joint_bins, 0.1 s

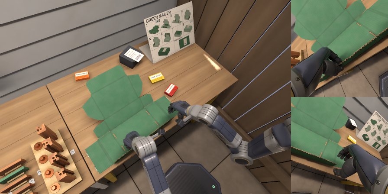R joints -54 15 28 110 -25 -88 31, 455 -62 100, 2 8 -100, 98 -22 0, 42, tips 15 18 124, 21 76 126, 4 75 125, -12 75 122, -28 78 109. L joints 40 24 -53 98 16 -87 10, 478 178 47, -21 3 -98, -97 13 21, 0, tips 15 -39 124, 21 -52 125, 4 -52 123, -13 -50 122, -28 -50 110. Torso joints 622. Base. Camera 330 335 896, 33 -39 -86, -67 -74 7

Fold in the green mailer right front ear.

128 124 128 121 129 138 133 111 128 128 128 128 128 128 128 128 128 128 128 128 128 128 128 128 128 128 128 128 128 128 0 128 128 128 128 128 128 128 128 128 128 128 128 128 128 128 128 128 128 128
